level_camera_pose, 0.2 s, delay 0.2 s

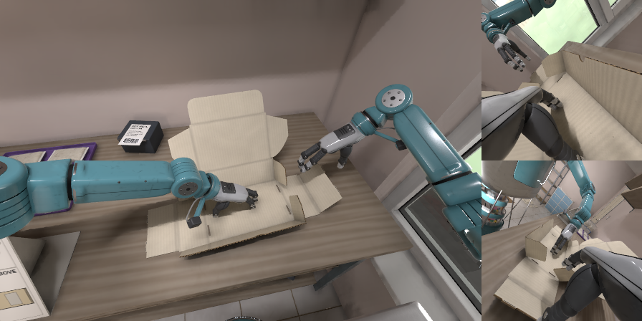R 233 437 375, -8 100 0, -99 -8 -15, 96, tips 15 -12 123, 21 105 124, 4 106 126. L -17 542 295, 1 100 7, -96 3 -28, 96, tips 15 13 122, 21 -102 125, 3 -106 125. Base. Head -11 48. Camera 556, 0 74 67, 100 0 0
R558609344492600500401492485096t500500500i500500500m500500500 L496635324501600507404503472096t500500500i500500500m500500500 B500500500 E500500

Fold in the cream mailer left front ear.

R536607336497600504403497477096t501500501 L494622321502600505404503471074t500483502i500512500m500513500
